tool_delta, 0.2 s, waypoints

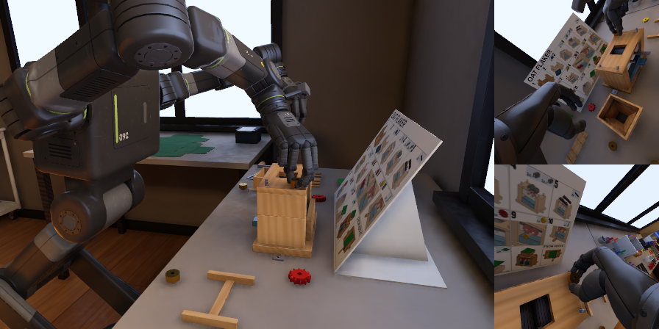R 96 213 623, 0 100 -1, 51 -1 -86, 16, tips 12 30 124, 23 62 125, 5 61 125, -10 43 56, -22 42 51. L 120 155 957, 0 100 0, -68 0 73, 26, tips 15 -26 124, 24 -67 125, 6 -67 125, -10 -40 66, -22 -39 59. Base. Camera 377, -1 28 96, 100 2 0

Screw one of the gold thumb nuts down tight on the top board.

R502500500500500535486t516532486i498485495m500488494r500500500l500500500 L500500500500501498501t500500500i500501500m500500500r500500499l500500500 B500500500
